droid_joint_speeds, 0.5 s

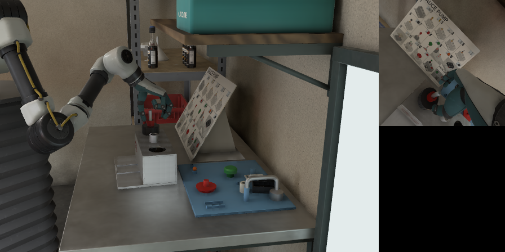R joints -2 29 131 7 -93 38, 397 -347 165, 3 -1 -100, 91 -42 3, 54, tips 15 12 125, 23 81 126, 6 82 125, -10 41 65, -21 39 59. Torso joints 394. Base. Camera -487 -1278 517, 72 63 -29, 66 -75 0

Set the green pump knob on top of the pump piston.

[-0.02, 0.69, -0.54, 0.53, 0.58, 0.28, 0.41, 0.000, 0.000, 0.000, 0.000, 0.000, 0.000, 0.000, 0.000, 0.000, 0.000, 0.000, 0.000, 0.000, 0.000, 0.000, 0.000, 0.000, 0.000, 0.000]
